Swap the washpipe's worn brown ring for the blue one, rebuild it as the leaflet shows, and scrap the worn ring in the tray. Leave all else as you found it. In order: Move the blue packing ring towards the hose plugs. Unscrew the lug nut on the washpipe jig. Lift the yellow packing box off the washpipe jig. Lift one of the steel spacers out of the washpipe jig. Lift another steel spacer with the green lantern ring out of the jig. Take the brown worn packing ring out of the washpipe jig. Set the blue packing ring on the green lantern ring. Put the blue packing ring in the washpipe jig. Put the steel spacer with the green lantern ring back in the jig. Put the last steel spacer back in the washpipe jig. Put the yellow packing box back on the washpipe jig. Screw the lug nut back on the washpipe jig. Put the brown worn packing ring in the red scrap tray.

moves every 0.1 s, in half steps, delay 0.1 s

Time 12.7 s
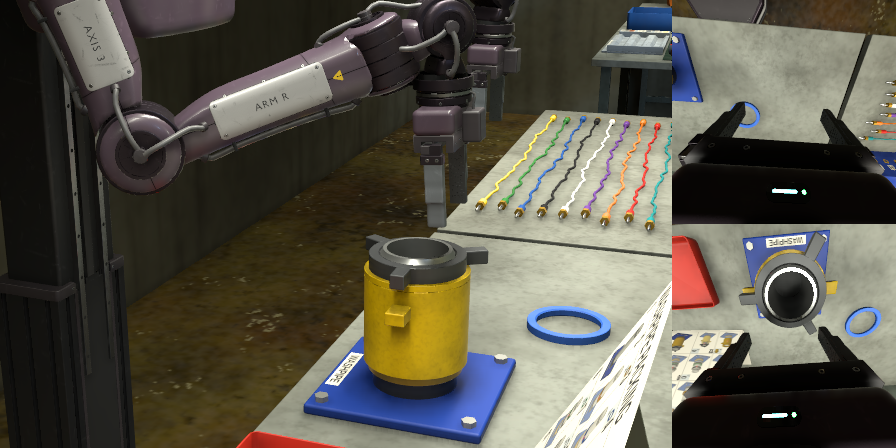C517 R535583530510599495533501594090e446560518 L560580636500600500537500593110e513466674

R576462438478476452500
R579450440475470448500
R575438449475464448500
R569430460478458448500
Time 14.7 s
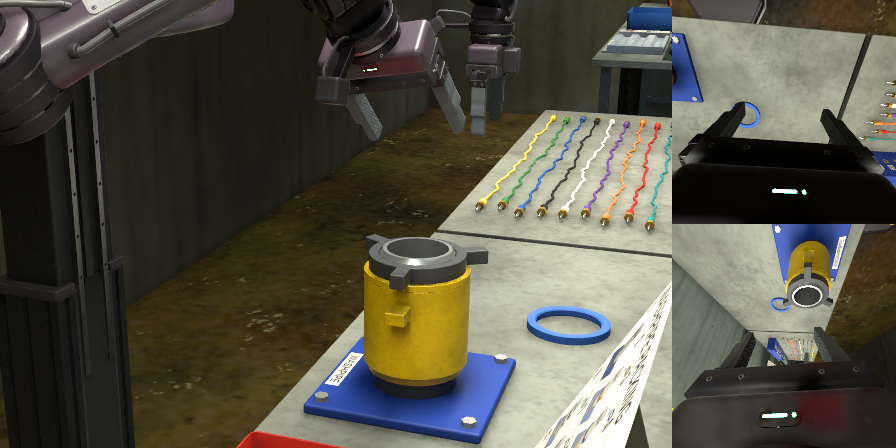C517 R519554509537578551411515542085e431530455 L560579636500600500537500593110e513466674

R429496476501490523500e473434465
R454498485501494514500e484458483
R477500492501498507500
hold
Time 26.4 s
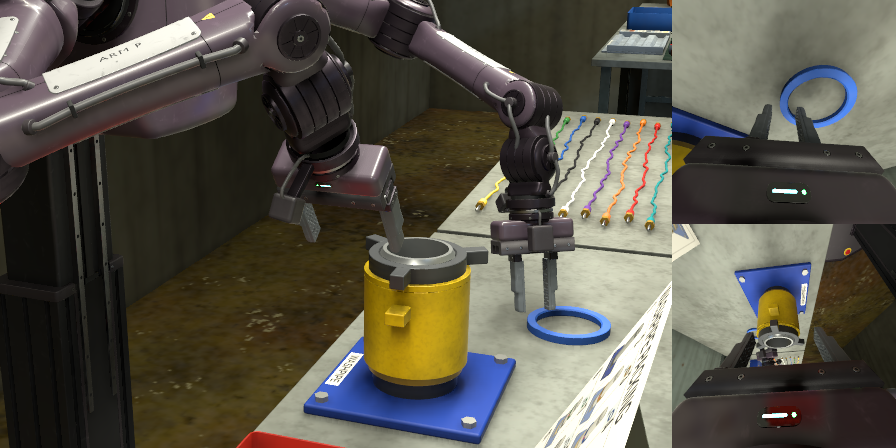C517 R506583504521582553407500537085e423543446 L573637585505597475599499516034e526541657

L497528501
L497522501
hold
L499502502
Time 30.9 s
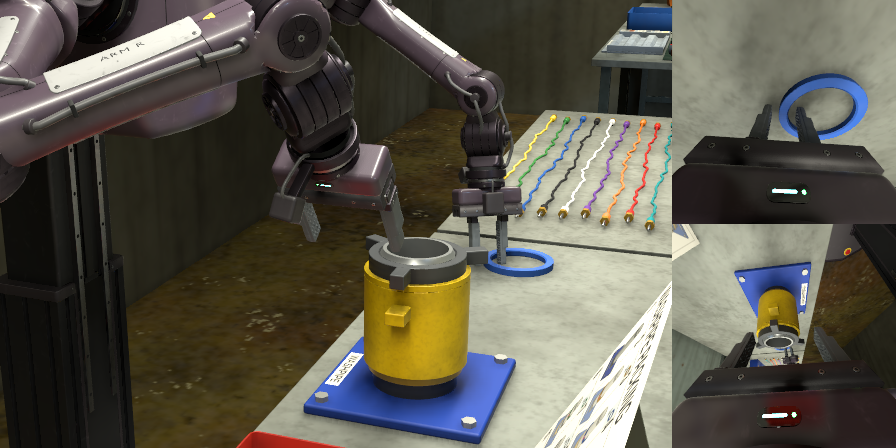C517 R506583504521582553407500537085e423543446 L567643653504597475599500516034e505530683

L498424499
L495406497
L491402486497502501500
L487408473497506501500
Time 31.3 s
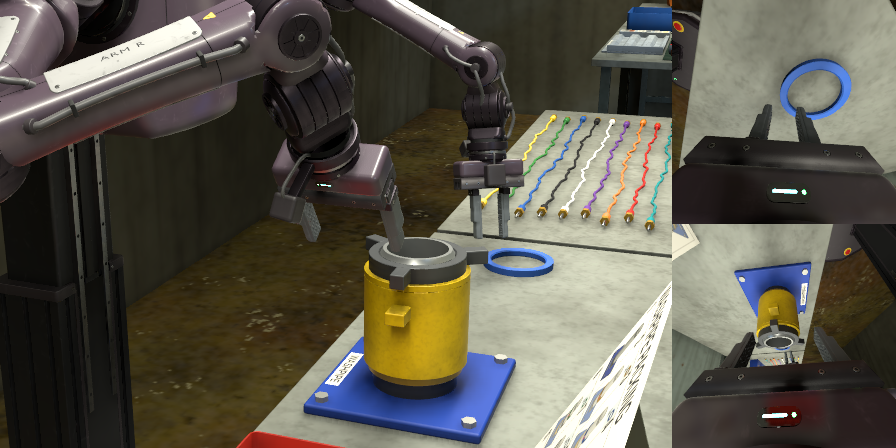C517 R506583505521582553407500537085e423543446 L566629653504597475599500517034e500524687

L481422454495510502500
L473436436492512503500
L465448420488514501500
L460456409488518501500
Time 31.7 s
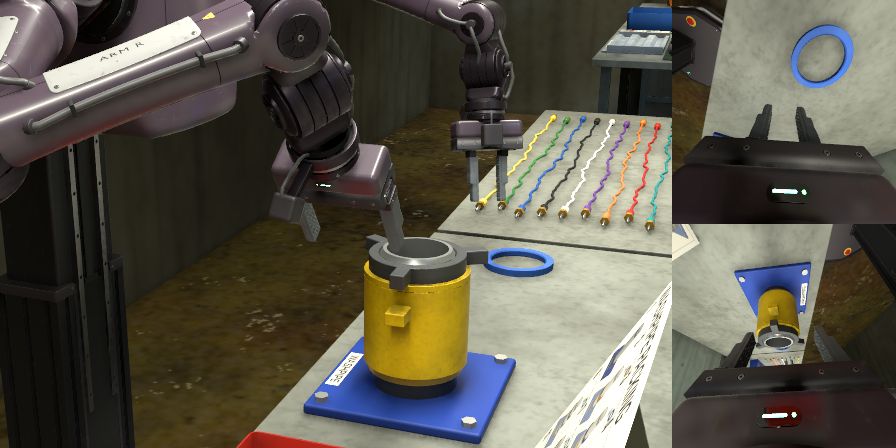C517 R506583504521582553407500537085e423543446 L563611644502596471599501510034e496519689

L458458403487520502500
L458460401486520501500
L458460401486518501500
L457460402487518502500
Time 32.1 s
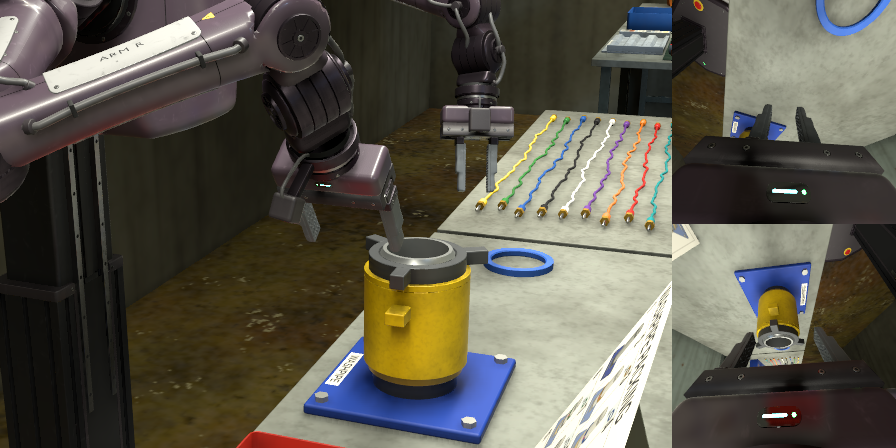C517 R505583504521582553407500537085e423543446 L554602623497592462600502496034e496519689

L457460402487518502500
L457460402486520501500e531510485
L456460404486520501500e535508480
L457460405486518501500e540510476
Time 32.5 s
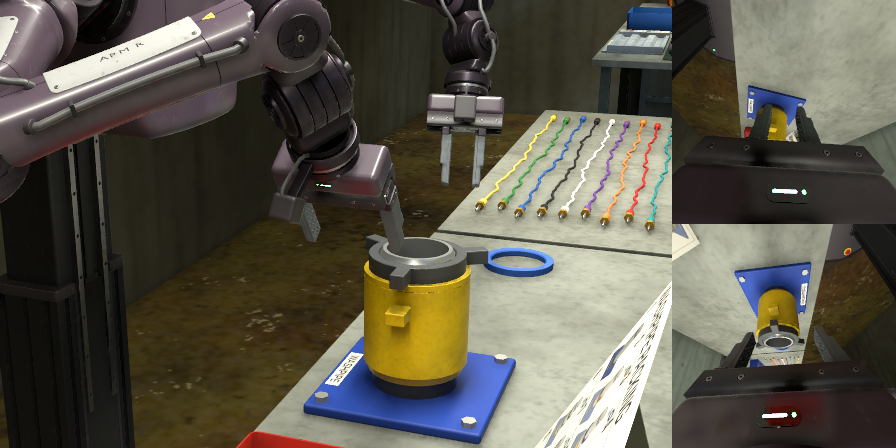C517 R506583504521582553407500537085e423543446 L545594601489588454598502482034e501521687

L458464408488518501500
L462466414488516501500
L470472437490512502500
L480480460493508501500
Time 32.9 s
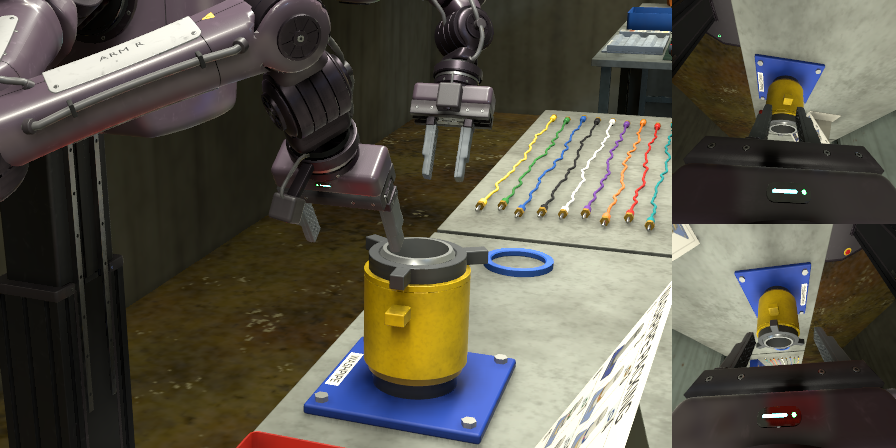C517 R505583504521582553407500537085e423543446 L536586581482584448595501468034e510524681

L490490481
hold
hold
hold
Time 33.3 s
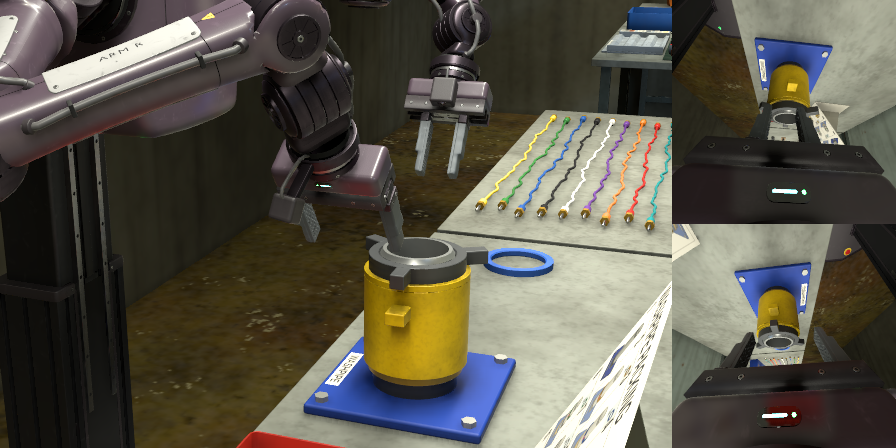C517 R505583504521582553407500537085e423543446 L534583576480582446594500465034e512525679

L497500501
hold
L497500501
hold
L497500501
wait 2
L490502493504494500466
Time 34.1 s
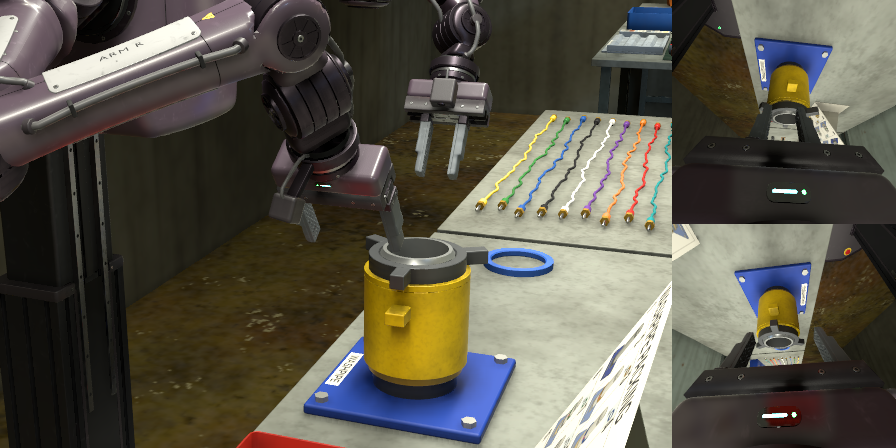C517 R505583504521582553407500537085e423543446 L534584576480582446594500465034e512525679

L484504483510486498500
L478506473514478499500
L475508466517474498500
L475508466519474499500
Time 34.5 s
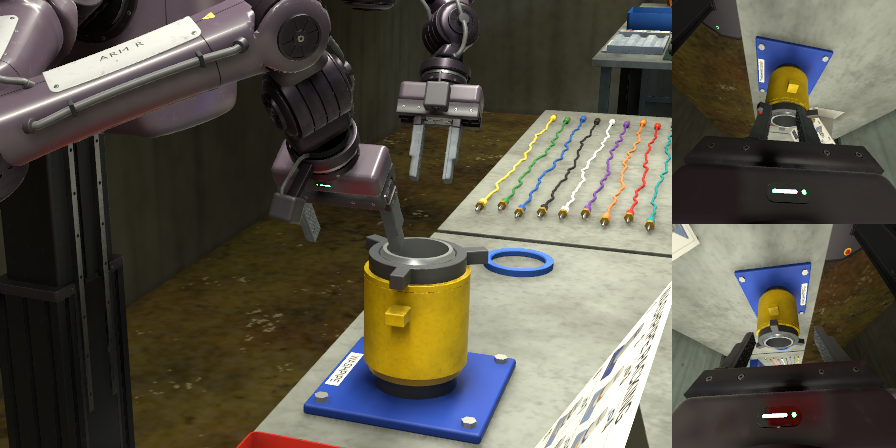C517 R505583504521582553407500537085e423543446 L531585572485585450597502475034e515526676

L474508468519474499500
L474508468519474499500e550496440
L473508470518474496500e552484428
L475510471518474496500e549484424
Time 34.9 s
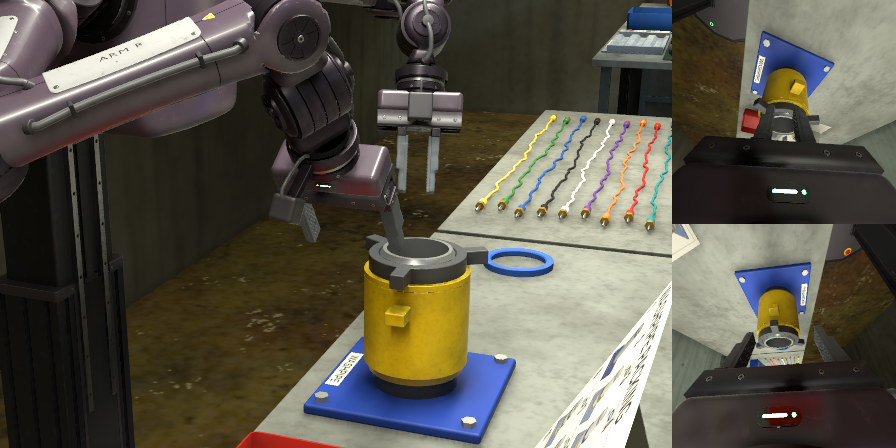C517 R506583504521582553407500537085e423543446 L526587565495592461600503495019e525527665

L476514474514476499500e540482424
L481522481512482499500e530478439
L486530488509488500500e520484454
L490536493504492500500e511490470
